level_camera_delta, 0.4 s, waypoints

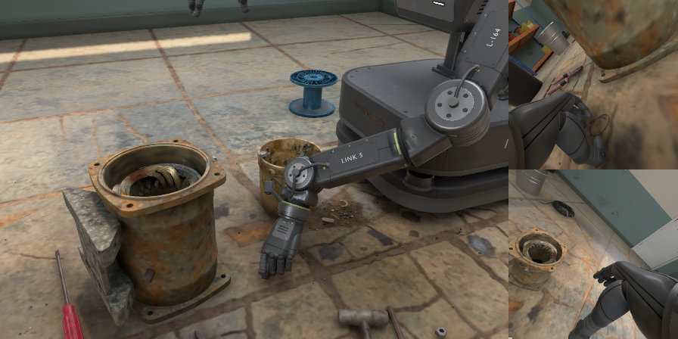R -66 152 873, 0 100 0, -95 0 -32, 81, tips 13 -10 103, 18 89 104, 3 90 105, -11 90 102, -24 88 86. L 36 615 637, -1 100 0, 51 1 86, 20, tips 13 -17 91, 14 -62 92, 5 -37 62, -8 -34 56, -18 -33 50. Camera 613, 0 51 86, 100 1 0

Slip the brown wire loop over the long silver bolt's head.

R500500500 L501503500500500500493t501495500i501506500m500500500r500500500l500500500
